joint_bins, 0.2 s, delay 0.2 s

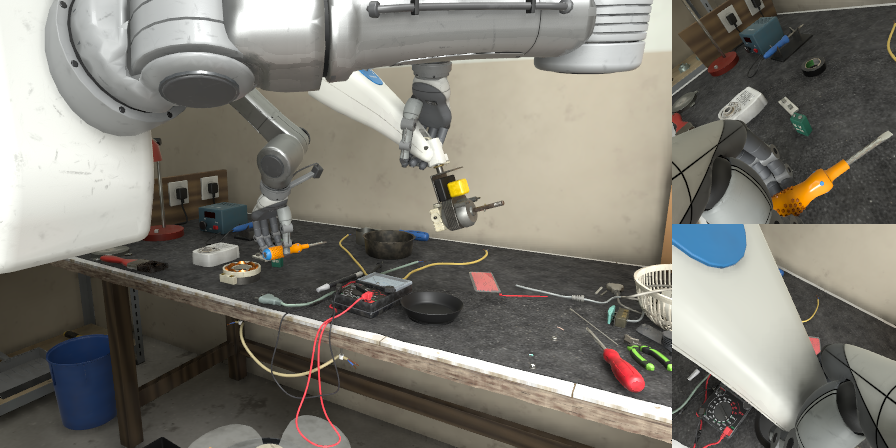R joints 74 65 -58 115 87 -84 71, 611 -197 305, -40 18 -90, 91 -1 -40, 3, tips 18 43 130, 25 66 133, 6 59 131, -10 66 129. L joints 103 29 -125 84 -91 61 -33, 638 121 82, 6 -19 -98, -35 -92 16, 21, tips 15 -30 133, 25 -66 135, 7 -69 134, -10 -68 131. Torso joints 674. Camera -220 -582 389, 82 53 -22, 54 -84 -1

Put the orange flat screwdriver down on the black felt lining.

128 128 128 128 128 128 128 0 128 128 128 128 128 128 128 128 128 128 128 128 126 127 128 126 127 127 129 16 128 128 128 128 128 128 128 128 128 128 128 128 128
